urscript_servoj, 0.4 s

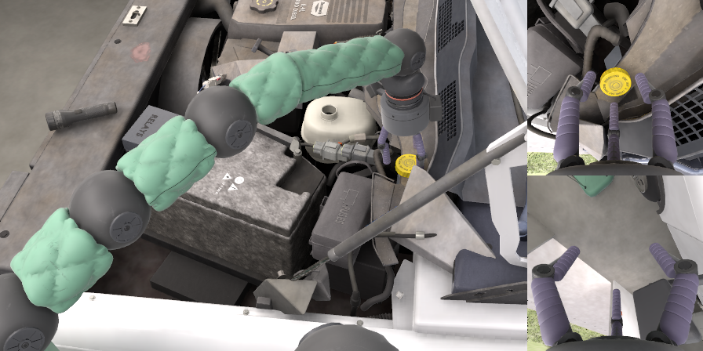R joints -37 24 17 62 -16 90 38, 493 56 1542, 0 0 -100, 0 100 0, 102. L joints 54 49 0 38 -6 70 -70, 454 781 1263, 14 3 -99, 26 96 7, 65. Torso joints 521. Camera 518 -108 2148, -26 63 -73, 95 32 -5
servoj([-0.6399, 0.4113, 0.2905, 1.0811, -0.2785, 1.5719, 0.6702]) # right
rq_move(0) # right
servoj([0.9387, 0.8573, 0.0012, 0.6575, -0.1090, 1.2278, -1.2136]) # left
rq_move(93) # left
set_torso([0.521])

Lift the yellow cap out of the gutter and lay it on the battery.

servoj([0.9412, 0.8732, 0.0101, 0.6557, -0.1092, 1.2014, -1.2134]) # left
